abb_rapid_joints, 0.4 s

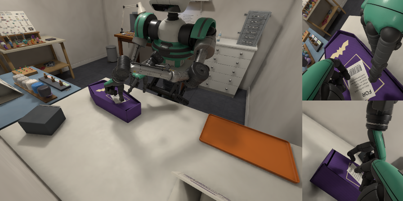R joints 39 7 -62 120 -27 -106 60, 452 34 869, 34 -6 -94, 93 -15 35, 72, tips 14 -13 122, 16 106 124, 6 44 74, -10 41 66, -21 39 59. L joints 74 18 -55 73 83 -85 -63, 559 0 865, 12 4 -99, 27 96 8, 29, tips 16 -17 107, 16 -77 108, 6 -44 74, -10 -40 66, -21 -39 60. Torso joints 197. Base. Camera 917 463 1272, -66 -47 -59, -59 80 3
T_ROB_R: MoveAbsJ [38.6,7.5,-62.2,120.3,-26.8,-105.6,60.5], vmax, fine, tool0;
T_ROB_R: g_MoveTo 72.4;
T_ROB_R: Set_thumb [14.1,-12.7,122.5];
T_ROB_R: Set_index [16.3,105.7,123.8];
T_ROB_R: Set_middle [6.0,43.8,74.1];
T_ROB_R: Set_ring [-9.9,40.5,65.8];
T_ROB_R: Set_little [-21.1,39.2,59.5];
T_ROB_L: MoveAbsJ [73.8,17.8,-54.7,73.2,83.3,-84.8,-63.0], vmax, fine, tool0;
T_ROB_L: g_MoveTo 28.9;
T_ROB_L: Set_thumb [16.0,-16.5,106.9];
T_ROB_L: Set_index [16.0,-77.2,107.5];
T_ROB_L: Set_middle [6.2,-43.6,74.1];
T_ROB_L: Set_ring [-9.7,-39.9,66.0];
T_ROB_L: Set_little [-21.3,-38.9,59.8];
Set_torso [196.8];
Set_base [0.0,0.0,0.0];

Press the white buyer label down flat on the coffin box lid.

T_ROB_R: MoveAbsJ [37.5,8.8,-61.6,119.3,-26.3,-103.3,61.2], vmax, fine, tool0;
T_ROB_R: g_MoveTo 72.5;
T_ROB_R: Set_thumb [14.9,-12.6,123.5];
T_ROB_R: Set_index [15.3,105.6,123.9];
T_ROB_R: Set_middle [6.1,43.9,73.9];
T_ROB_R: Set_ring [-10.2,40.5,65.2];
T_ROB_R: Set_little [-21.5,39.3,59.0];
T_ROB_L: MoveAbsJ [71.1,18.5,-51.8,71.3,87.1,-83.7,-67.7], vmax, fine, tool0;
T_ROB_L: g_MoveTo 28.4;
T_ROB_L: Set_thumb [16.1,-16.5,106.9];
T_ROB_L: Set_index [15.6,-77.2,107.4];
T_ROB_L: Set_middle [6.1,-43.7,73.9];
T_ROB_L: Set_ring [-9.8,-40.0,65.7];
T_ROB_L: Set_little [-20.9,-39.1,59.5];
Set_base [-0.1,-0.1,0.0];
